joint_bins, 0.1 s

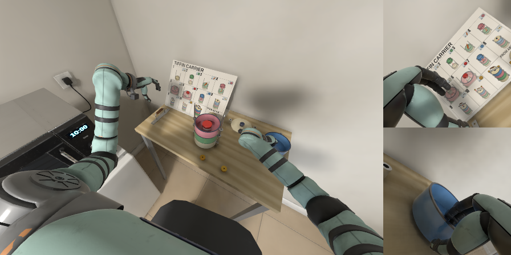R joints 44 20 -48 78 37 -131 146, 544 -200 35, 18 -26 -95, 53 -78 32, 28, tips 13 19 104, 17 60 105, 4 59 105. L joints 25 33 22 115 79 -110 30, 494 366 253, 30 -6 -95, -93 20 -31, 56, tips 13 -5 104, 18 -73 105, 3 -74 105. Torso joints 354. Base. Head 20 47. Camera 84 29 592, 61 23 -75, 34 -94 -1

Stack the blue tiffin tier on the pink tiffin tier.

128 128 128 128 128 128 128 72 128 130 128 128 127 128 128 126 128 128 128 128 128 128 128 128 177 128 128 128 128 128 128 128 128 128 128 128 128 128 128 128
